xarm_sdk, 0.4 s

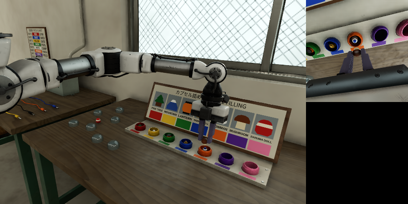R 723 -302 80, -11 0 -99, 2 -100 0, 22. Base. Camera 137 -526 416, 75 58 -33, 62 -79 2
arm.set_servo_cartesian([722.9, -301.9, 80.2, 180.0, 6.4, 1.2])
arm.set_gripper_position(166)
base.move(0.0, 0.0, 0.0)

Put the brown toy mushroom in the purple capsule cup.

arm.set_servo_cartesian([741.7, -372.6, 70.8, 179.5, 0.4, 1.3])
arm.set_gripper_position(147)
base.move(-0.2, 0.2, 0.0)
